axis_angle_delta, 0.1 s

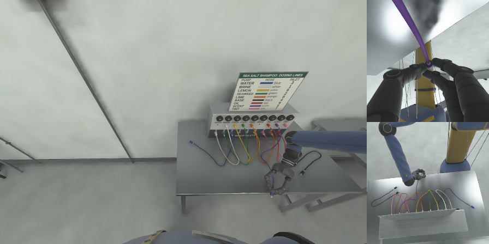R 395 -561 920, -59 48 -65, -70 -70 11, 0, tips 0 -13 175, 15 18 178, -15 -4 174. Base. Camera 139 -12 1745, 73 -1 -68, -1 -100 -1

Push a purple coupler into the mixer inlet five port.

position: -0.1 1.2 0.7; rotation: 0.01 0.06 -1.00 9.0; thumb: 0.0 2.1 -1.0; index: 0.0 -2.5 -1.1; middle: 0.0 -1.1 -0.6
base: 0.0 0.0 0.0
